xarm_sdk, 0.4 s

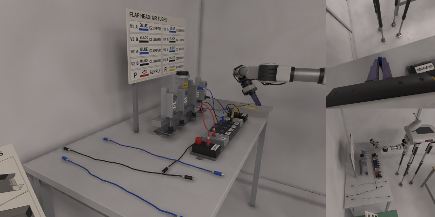R 670 -253 941, -57 5 -82, 9 100 0, 10. Base. Camera 469 1195 1300, 50 -82 -28, -85 -52 1
arm.set_servo_cartesian([669.8, -253.0, 941.3, -180.0, -35.2, 174.9])
arm.set_gripper_position(79)
base.move(0.0, 0.0, 0.0)

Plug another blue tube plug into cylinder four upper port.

arm.set_servo_cartesian([677.4, -248.0, 987.1, -179.8, -35.3, 191.0])
arm.set_gripper_position(0)
